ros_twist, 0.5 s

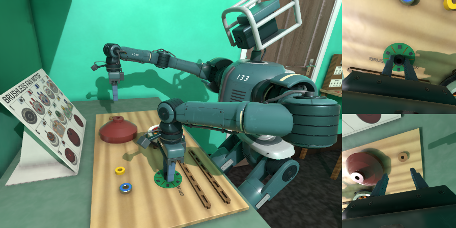R 569 -273 140, 0 1 -100, -2 -100 -1, 60. L 446 205 30, 0 0 -100, 0 -100 0, 27. Base. Camera 611 671 431, -31 -87 -38, -95 31 5

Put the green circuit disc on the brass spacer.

right_twist: {linear: {x: 0.000, y: 0.000, z: 0.000}, angular: {x: 0.00, y: 0.00, z: 0.00}}
right_gripper: {position: 0.060}
left_twist: {linear: {x: -0.006, y: -0.025, z: 0.056}, angular: {x: 0.00, y: 0.00, z: 0.08}}
left_gripper: {position: 0.000}
cmd_vel: {linear: {x: 0.000, y: 0.000}, angular: {z: 0.000}}
